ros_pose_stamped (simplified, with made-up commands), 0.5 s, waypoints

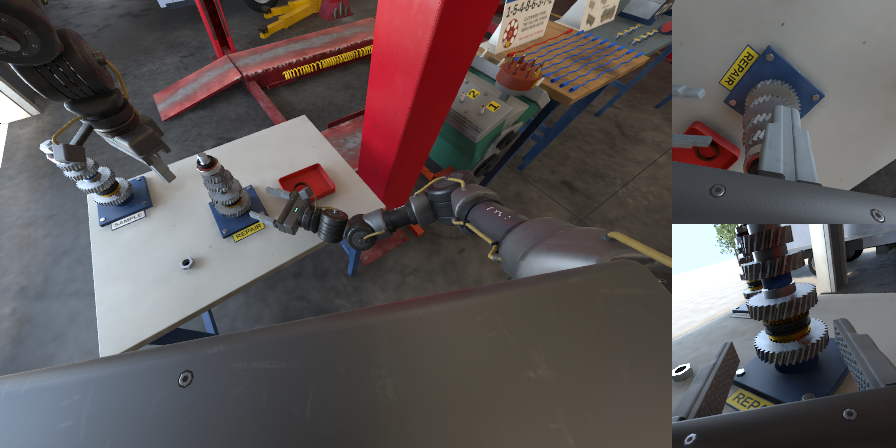R 512 126 100, 50 87 2, 87 -50 0, 79. L 503 286 251, 0 0 -100, 64 77 0, 0. Base. Camera 116 -11 612, 49 -9 -86, -17 -98 0
right_pose: {position: {x: 0.5124, y: 0.1257, z: 0.1002}, orientation: {x: -0.605, y: -0.349, z: -0.620, w: 0.358}}
right_gripper: {position: 0.0786}
left_pose: {position: {x: 0.5032, y: 0.2856, z: 0.2515}, orientation: {x: 0.342, y: 0.940, z: 0.000, w: 0.001}}
left_gripper: {position: 0.0000}
base: {forward: 0.0000, left: 0.0000, turn_left: 0.000}

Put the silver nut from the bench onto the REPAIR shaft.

right_pose: {position: {x: 0.5121, y: 0.1254, z: 0.1004}, orientation: {x: -0.605, y: -0.349, z: -0.620, w: 0.358}}
left_pose: {position: {x: 0.4803, y: 0.3039, z: 0.2324}, orientation: {x: 0.323, y: 0.946, z: 0.001, w: 0.001}}
left_gripper: {position: 0.0400}
